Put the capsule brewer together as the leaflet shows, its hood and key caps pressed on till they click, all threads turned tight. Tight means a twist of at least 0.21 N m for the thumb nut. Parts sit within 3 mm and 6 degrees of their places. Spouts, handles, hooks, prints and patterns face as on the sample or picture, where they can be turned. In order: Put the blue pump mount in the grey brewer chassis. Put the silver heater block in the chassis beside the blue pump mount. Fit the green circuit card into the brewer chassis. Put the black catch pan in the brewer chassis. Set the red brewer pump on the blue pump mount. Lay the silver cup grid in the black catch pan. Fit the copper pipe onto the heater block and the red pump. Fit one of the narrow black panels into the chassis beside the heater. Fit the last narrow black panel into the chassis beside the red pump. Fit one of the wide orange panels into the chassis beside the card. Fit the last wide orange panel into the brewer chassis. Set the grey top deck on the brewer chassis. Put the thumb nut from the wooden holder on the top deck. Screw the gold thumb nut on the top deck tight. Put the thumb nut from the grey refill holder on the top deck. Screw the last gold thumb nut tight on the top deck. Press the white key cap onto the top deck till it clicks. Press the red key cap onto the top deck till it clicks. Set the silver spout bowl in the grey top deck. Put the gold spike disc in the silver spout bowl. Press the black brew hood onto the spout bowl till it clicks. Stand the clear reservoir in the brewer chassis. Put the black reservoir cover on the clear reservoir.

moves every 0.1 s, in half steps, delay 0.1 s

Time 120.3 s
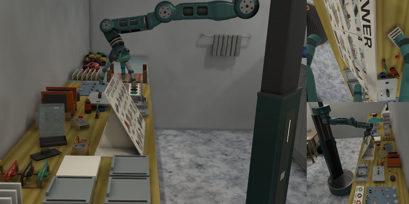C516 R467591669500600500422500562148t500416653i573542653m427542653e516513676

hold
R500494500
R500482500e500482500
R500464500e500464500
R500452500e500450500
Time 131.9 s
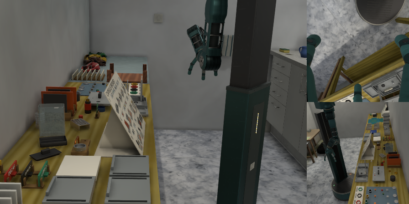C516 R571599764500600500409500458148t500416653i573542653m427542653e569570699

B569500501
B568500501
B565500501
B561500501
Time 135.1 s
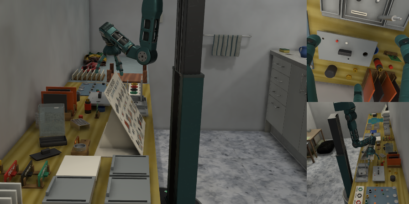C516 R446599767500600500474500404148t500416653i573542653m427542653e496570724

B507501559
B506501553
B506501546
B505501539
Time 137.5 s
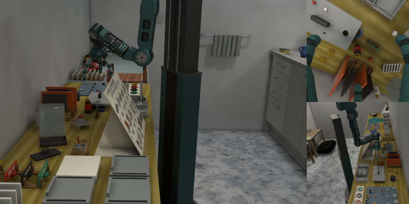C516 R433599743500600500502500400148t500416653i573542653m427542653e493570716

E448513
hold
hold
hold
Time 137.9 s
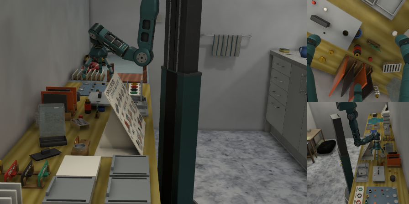C516 R433599743500600500502500400148t500416653i573542653m427542653e493570716

hold
hold
hold
R508504501506500495500t500502500i498499500m502499500
R516512505511502489500t500508500i493496500m507496500
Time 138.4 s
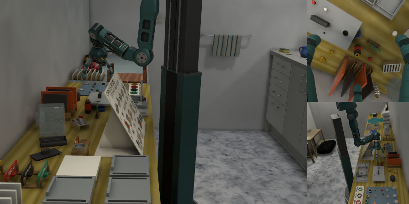C516 R433600744500600501502501400148t500416653i573542653m427542653e493570716

R522526506516502485500t500512500i490494500m510494500
R525542506519500482500t500511500i490494500m510494500
R529558508520500480500t500508500i491495500m509495500
R532568508521502478500t500505500i491495500m509495500
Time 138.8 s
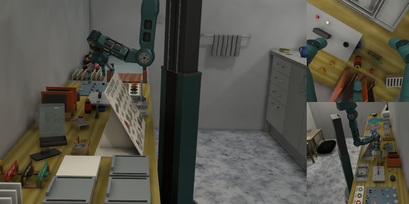C516 R439607745512598513502513401125t500429653i561535653m439535653e495570715

R529570508522500480500t500505500i491495500m509495500
R526568508521500481500t500506500i491495500m509495500
R521560504515500486500t500507500i497498500m503498500
R515548503510500490500t500508500i496498500m504498500
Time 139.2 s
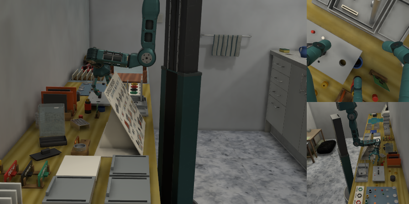C516 R445621747527592528505528404105t500436653i551529653m449529653e497570715

R507534502t500500499i499499500m501499500
R503524500502500499500t500504500i487493499m513493499
Rt500499500i499499500m501499500
R500504500t500502500i499500500m501500500
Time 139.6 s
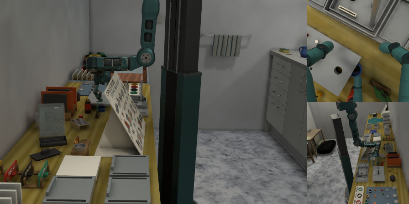C516 R447628748530590531506531405091t500441653i544526653m456526653e496570715

Rt500503500i505503500m495503500
hold
R500502500
R497516500
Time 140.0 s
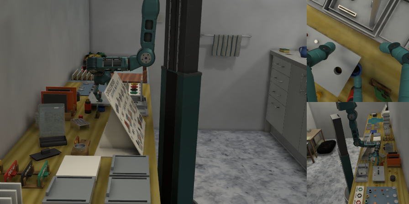C516 R447628748530590531506531405095t500444653i548528653m452528653e496570715

R497532500
R497534502
R498528504
R498522507
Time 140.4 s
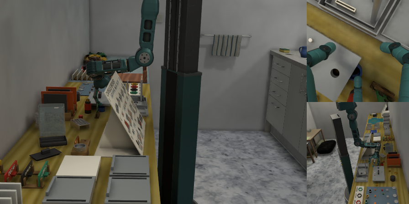C516 R446634748530590531506531405095t500444653i548528652m452528652e494570715

R499518508
R500518510
R502518509
R505514504
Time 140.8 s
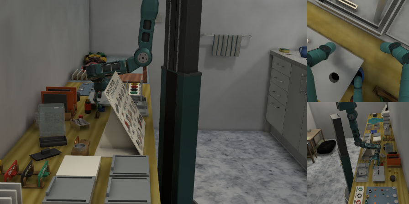C516 R446639750530590531506531405095t500444653i548528652m452528652e492570715

R513508497
R521504491
R527502489
R529500488
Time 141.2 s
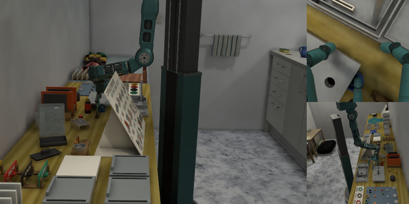C516 R449640749530590531506531405095t500444653i548528652m452528652e494570715

R529500488
R527500489
R526500488
R524498489
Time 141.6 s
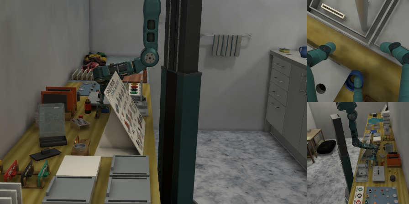C516 R455640747530590531506531405095t500444653i548528652m452528652e500570715

R518492491
R509482495
R500476500
R497482502
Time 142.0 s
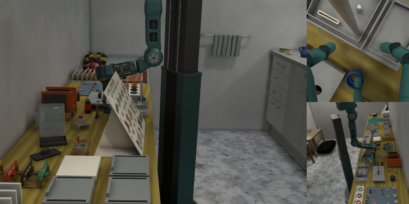C516 R458637745529590531506531405095t500444653i548528652m452528652e504569716

hold
hold
hold
R494488499498508507500
R489476496495516516500t500503500i498499500m502499500
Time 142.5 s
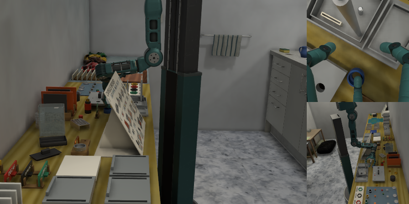C516 R458636745530590531506531405095t500444653i548528652m452528652e505569716

R485476494492524526500t500508500i493496500m507496500
R479482493492530532500t500512500i490494500m510494500
R475488491491536535500t500512500i490494500m510494500
R474496490491538537500t500501500i499499500m501499500
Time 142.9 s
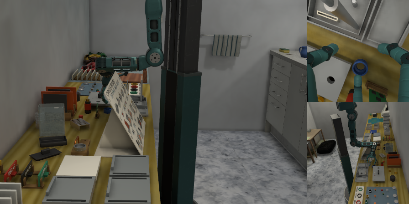C516 R455632744518596522485525404082t500451653i543525653m457525653e507569715

R475502491491538540500t500509498i488493498m512493498
R477508490491538537500t500503500i498499500m502499500
R481514492492534532500t500502500
R484520492494526525500t500511498i487492497m513492497
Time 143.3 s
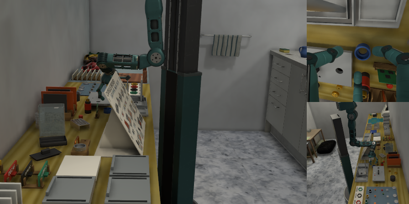C516 R449632742495599514453510412061t500461652i534519652m466519652e509569715

R489526496497516515500t500501500i499499500m501499500
R495526496498508507500
R499514498
R500504500
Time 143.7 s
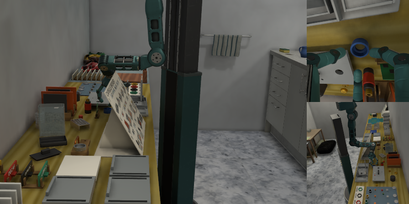C516 R446637740484598512441500419056t500463652i531518652m469518652e509569714

hold
hold
R500518500501500502500
R500536500
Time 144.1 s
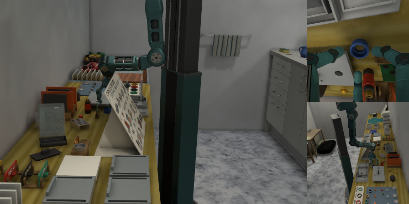C516 R446638741484598512441500420061t500461652i533519652m467519652e509569714

R500544500
R499540498
R500524500
hold
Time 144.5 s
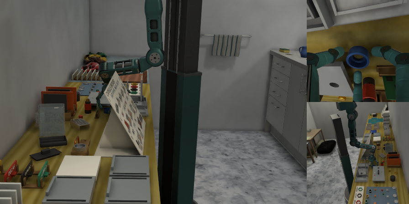C516 R446646740483598512441500420061t500461652i533519652m467519652e507569714

hold
Rt500502500i499499501m502499500
Rt500505500i497498501m504498500
hold
Rt500505500i496498500m504498500
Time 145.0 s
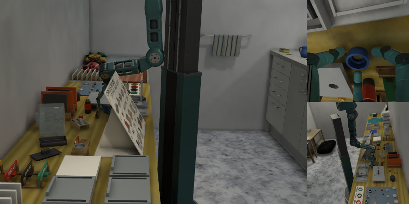C516 R446646740483598512441500420058t500463652i532519652m468518652e507569714

Rt500504500i496498500m504498500
Rt500504500i496498500m504498500
Rt500504500m504498500
Rt500504500i497498500m504498500
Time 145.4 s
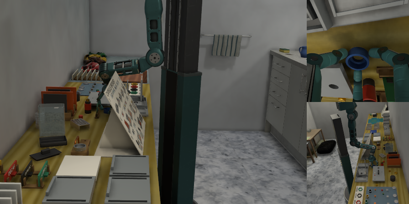C516 R446647740483598512441500420047t500469652i528516652m473516652e507569714

Rt500504500i497498500m504498500
Rt500501500i500500501m501500500
Rt500510496i488493495m513493494
Rt500520491i476486488m525486487
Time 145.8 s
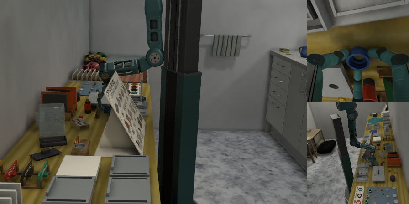C516 R446646740483598512441500420043t500471653i527515652m474515653e507569714

Rt500527487i468482481m532481480
Rm531482481
Rt500525488
hold
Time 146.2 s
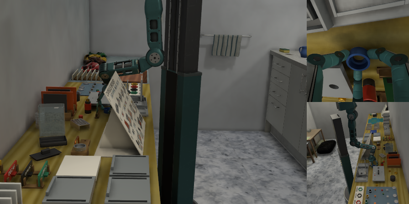C516 R446647741483598513441500420038t500473652i525514651m476514651e507569714

hold
R500480500
R502456499
R508438507500506500500
R512428519497512500500
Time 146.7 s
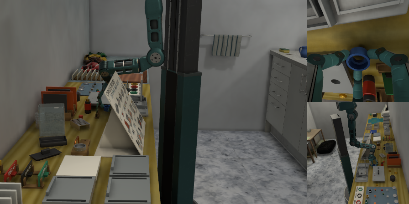C516 R446642740483598513441500420038t500473652i525514651m476514651e509569714

R519424538496516498500
R526426553496520495500
R532432567496524495500
R535438574496524498500
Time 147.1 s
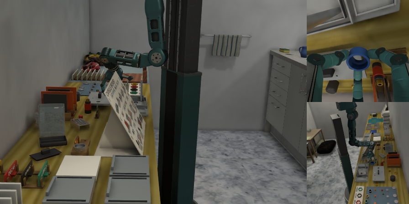C516 R450626748486598512432499427038t500473652i525514651m476514651e510569712

R540444578496526498500
R544450580498526497500
R551460572498524497500
R555472564499522498500
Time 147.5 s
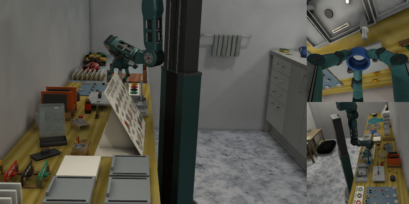C516 R459614764489599510419498441038t500473652i525514651m476514651e504569711

R557490547502520499500
R558508529504516499500
R554528511507514499500
R548546503507512499500
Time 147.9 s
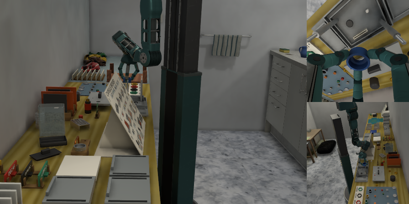C516 R471611774491599512412498453038t500473652i525514651m476514651e502569710

R540568502507510499500
R532584503508506501500
R521584504508504501500m530483483
R512576503
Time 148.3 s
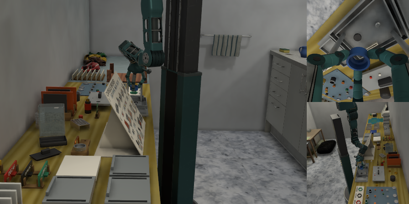C516 R480625775492598517409499459038t500473652i525514651m476514651e505569703

R507556502
R503536500
R500516500
R498504501
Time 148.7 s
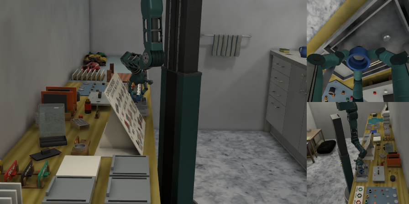C516 R482637776492598519408500460038t500473652i525514651m476514651e505568703

hold
hold
R501502502498500497500
R500504503494500495500
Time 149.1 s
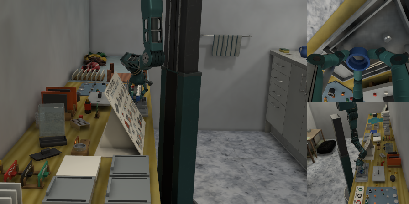C516 R482638776492598519408500460038t500473652i525514651m476514651e505569703

R500506503
R500508500496500498500
R500506500
hold
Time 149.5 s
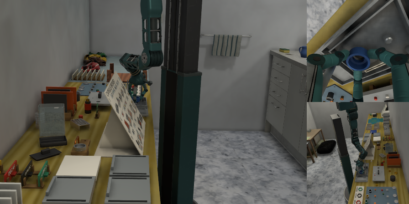C516 R482640776494599516408501460038t500473652i525514651m476514651e503569705

hold
R500502500
R500506500502500499500
R500508500
R500510500
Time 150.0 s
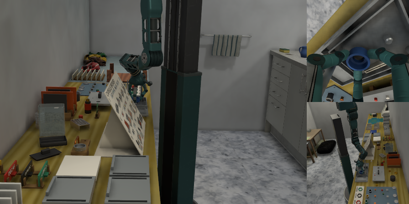C516 R482640776495599516408501461038t500473652i525514651m476514651e503569706

R500510500
R500512500
hold
hold
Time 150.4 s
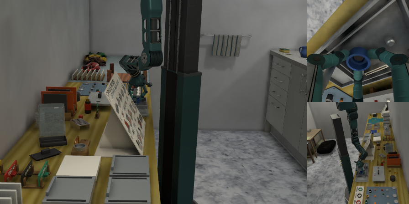C516 R482642776495598517408502460038t500473652i525514651m476514651e503569706

hold
R500510500
R500514500
R500518500
R500520500
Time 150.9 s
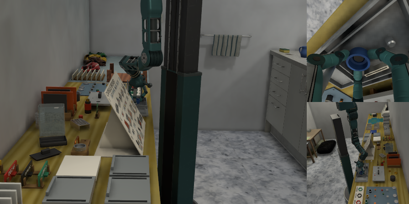C516 R482643776495598517408502461038t500473652i525514651m476514651e503569706

R500520500i470483483m530482482
hold
R500520500
hold
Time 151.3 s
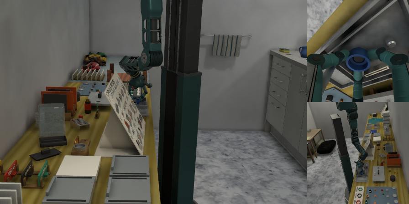C516 R482643776495598517408502461038t500474651i525514650m476514651e503569707

R500518500
R500510500
R500504500
R500502500
hold
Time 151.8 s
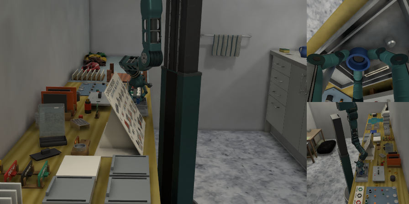C516 R482643777495599516408502461038t500474651i525514651m476514651e503569707

hold
Rt500519492i476486489m524486488
Rt500507498i491495497m509495497
Rt500499500i501500500m500500501
Rt500499500m499500500
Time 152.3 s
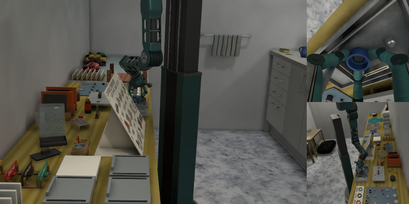C516 R482642777495599516408502460042t500472652i526515651m475514652e503569707

Rt500499500i501501500m499501500
Rt500498499i501501500m499501499
Rt500497499i503502500m497502499
Rt500497500
Ri504502501m498501500
Ri504502501
hold
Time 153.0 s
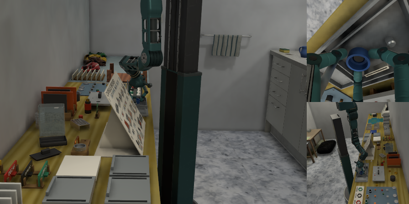C516 R482643777495599516408502460048t500468652i528516650m472516651e503569707

Ri504503502
hold
Ri505503502
hold
R500498497
R500478497i506503502
R500452497
R495428491499494498500t500499500i499500500
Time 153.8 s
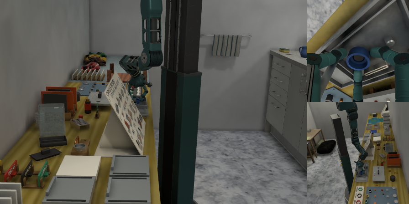C516 R482641776495599516408502460051t500468652i532518652m472516651e503569706

R491414485496486498500t500498501i497498500m499501501
R481408482494478495500m498501501
R472408484492472493500t500498500i499499500
R459416489491468495500t500499500
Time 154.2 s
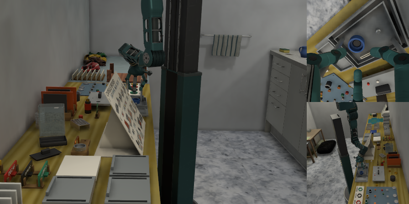C516 R480623773495599513412502452052t500466653i531518652m471517652e506569704

R445430492489464496500
R436448486489462496500
R429466474492462496500
R423480456493462498500
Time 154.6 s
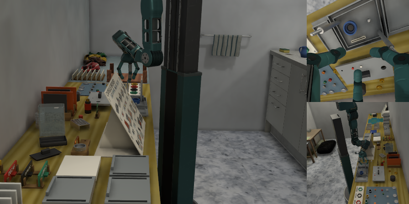C516 R469608771497600506427502431053t500465652i530518652m470517652e502569710

R420490443495460496500
R418498434496460498500
R419502431496460501500
R420504430496462501500
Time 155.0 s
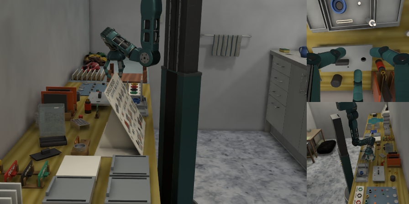C516 R452605759499600502451501413053t500465652i530518652m470517652e499570714

R422504429497462500500
R424504428498462501500
R424506428498464501500t500497500i503502500m497502500
R424506425498464501500
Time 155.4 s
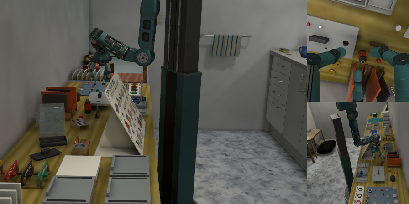C516 R435606744499600500477500403053t500465652i530518652m470517652e493570716

R424504425497464502500
R424504425496464501500
R427504425497464500500
R427502425498464501500
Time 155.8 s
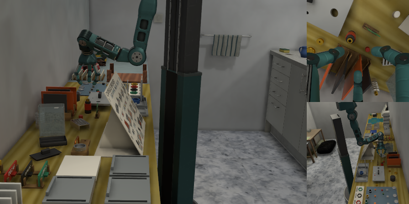C516 R419607728500600499504499400060t500462652i533519652m467519652e483568714

R428502424498464504500
R429504421498464504500
R430506420500466503500
R431506422499466506500
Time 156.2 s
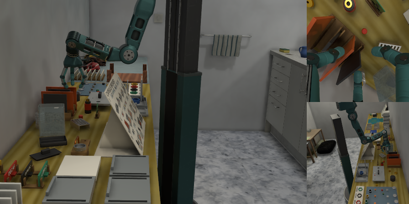C516 R403608711499600498531499405060t500462652i533519652m467519652e472566709

R433508420501464507500
R435512419499462508500
R436516418500464510500
R439520421501466512500
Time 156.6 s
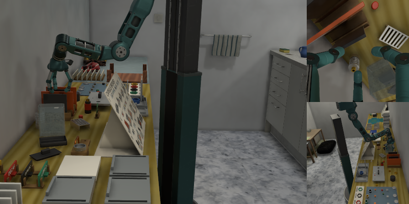C516 R389610693496600498555501417060t500462652i533519652m467519652e462561702

R441526424500466513500
R454534437497470510500
R467540455496478508500
R482538476498488507500
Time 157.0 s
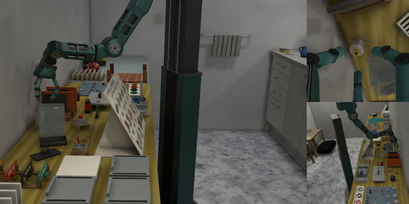C516 R376615677490599497574505433060t500462652i533519652m467519652e455556695

R492530493
R499516498500498503500
hold
hold
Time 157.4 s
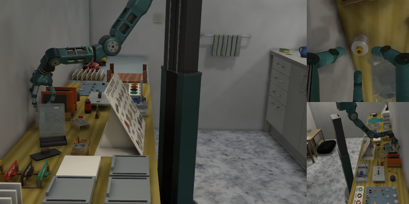C516 R374622674487599495578507437060t500462652i533519652m467519652e453554694

hold
R501518504
R501534507499502498500
R501540504
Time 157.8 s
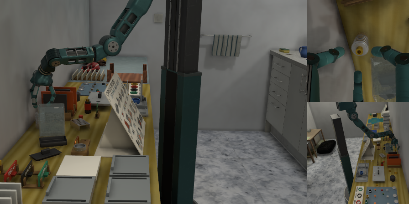C516 R374623674487599495578507438060t500462652i533519652m467519652e454555694

R500540503500500500500
R500540500
R500538500
R500524500
